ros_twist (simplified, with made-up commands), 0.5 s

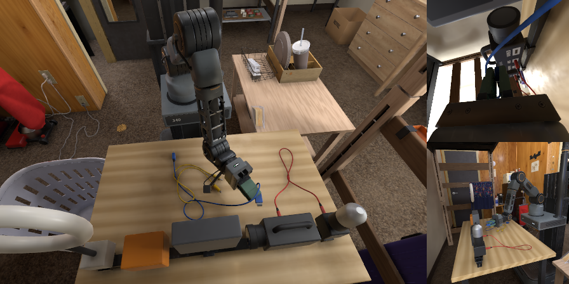R 591 156 118, 91 41 -7, -8 2 -100, 10. Base. Camera 785 2 667, -59 11 -80, 18 98 0

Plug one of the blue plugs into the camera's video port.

twist: {linear: {x: 0.032, y: 0.031, z: -0.087}, angular: {x: -0.03, y: -0.13, z: 0.08}}
gripper: {position: 0.000}
cmd_vel: {linear: {x: 0.000, y: 0.000}, angular: {z: 0.000}}
